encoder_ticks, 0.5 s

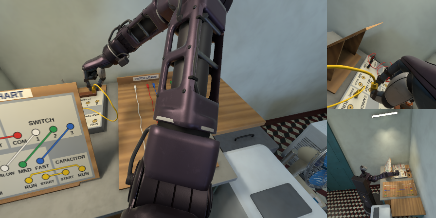R joints 9 132 -49 97 24 44 87, 376 -467 199, 23 18 -96, 91 30 28, 2, tips 15 28 104, 19 47 106, 6 38 53, -8 36 47, -18 35 43. Torso joints 577. Base. Head -80 42. Camera 64 -85 485, 13 -73 -67, -98 -17 0
2149,3555,1488,3148,2321,2547,3038,2,15,28,104,19,47,106,6,38,53,-8,36,47,-18,35,43,577,0,0,2048,1138,2526

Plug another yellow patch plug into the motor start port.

1769,3537,1780,2937,2390,2632,3315,0,19,43,99,16,31,99,6,38,53,-8,36,47,-18,35,42,577,0,0,2048,1138,2526
